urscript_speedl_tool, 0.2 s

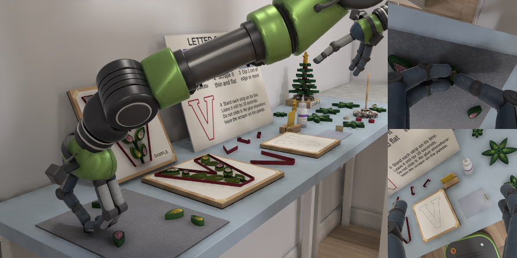R 385 125 1198, -47 78 42, 83 24 50, 126, tips 0 -75 146, 12 74 147, -12 74 147. L -168 319 646, -6 100 4, -86 -8 50, 3, tips 0 10 129, 12 -10 131, -12 -10 131. Base. Camera 330, 0 24 97, 100 1 0

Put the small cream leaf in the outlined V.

speedl(in_tool([0.000, 0.000, 0.000, 0.00, 0.00, 0.00]), a=5) # right
rq_move(0) # right
set_thumb([0.000, 0.000, 0.000]) # right
set_index([0.000, 0.000, 0.000]) # right
set_middle([0.000, 0.000, 0.000]) # right
speedl(in_tool([0.000, 0.002, -0.014, 0.00, 0.00, 0.00]), a=5) # left
rq_move(255) # left
set_thumb([0.000, 0.000, 0.000]) # left
set_index([0.000, 0.000, 0.000]) # left
set_middle([0.000, 0.000, 0.000]) # left
set_base([0.000, 0.000, 0.00])
